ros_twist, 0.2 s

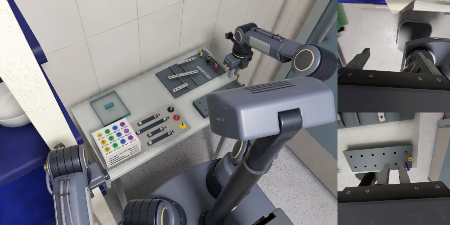R 413 -415 991, 0 0 -100, 2 -100 0, 20. L 190 312 1124, 0 0 -100, 0 -100 0, 110. Base. Camera -126 276 1944, 45 -31 -84, -52 -85 4

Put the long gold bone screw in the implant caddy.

right_twist: {linear: {x: 0.008, y: -0.153, z: -0.024}, angular: {x: 0.00, y: 0.00, z: 0.00}}
right_gripper: {position: 0.020}
left_twist: {linear: {x: 0.000, y: -0.002, z: 0.001}, angular: {x: 0.00, y: 0.00, z: 0.00}}
left_gripper: {position: 0.110}
cmd_vel: {linear: {x: 0.000, y: 0.000}, angular: {z: 0.00}}
